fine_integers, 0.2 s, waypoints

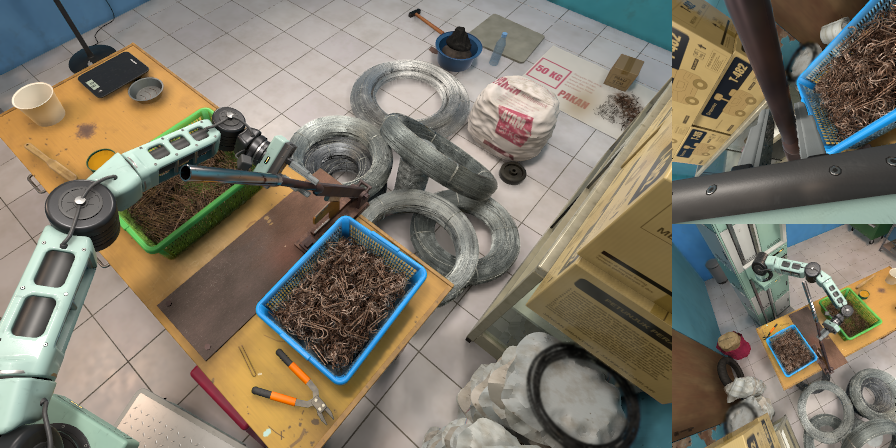R 880 -221 273, -8 -94 -32, -73 27 -62, 23. Camera 432 -508 996, 46 23 -86, 43 -90 -1
87954,-22129,27333,8307,-20388,14045,2298

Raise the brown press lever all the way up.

90597,-23529,29651,10193,-18586,14328,2201
